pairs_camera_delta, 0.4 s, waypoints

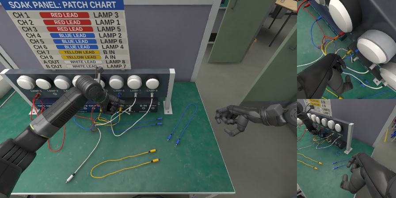R 275 110 523, -47 73 49, -30 -66 69, 13, tips 17 27 106, 17 67 108, 6 43 74, -10 40 66, -21 39 60. L -129 35 683, 78 31 55, 63 -30 -72, 13, tips 18 -27 106, 17 -67 108, 6 -43 74, -10 -41 66, -22 -40 59. Base. Head 0 47. Camera 1485, 0 -68 -73

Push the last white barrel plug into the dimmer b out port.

R: position x=+0 y=+0 z=+0 grip=+1 thumb thumb_x=+0 thumb_y=+0 thumb_z=+0 index index_x=+0 index_y=+0 index_z=+0 middle middle_x=+0 middle_y=+0 middle_z=+0 ring ring_x=+0 ring_y=+0 ring_z=+0 little little_x=+0 little_y=+0 little_z=+0 | L: position x=-32 y=+27 z=-17 rotation rx=+3.5 ry=+13.9 rz=+22.4 grip=+1 thumb thumb_x=+0 thumb_y=+0 thumb_z=+0 index index_x=+0 index_y=+0 index_z=+0 middle middle_x=+0 middle_y=+0 middle_z=-1 ring ring_x=+0 ring_y=+0 ring_z=+0 little little_x=+1 little_y=+0 little_z=+0 | base forward=+0 left=+0 turn_left=+0.0
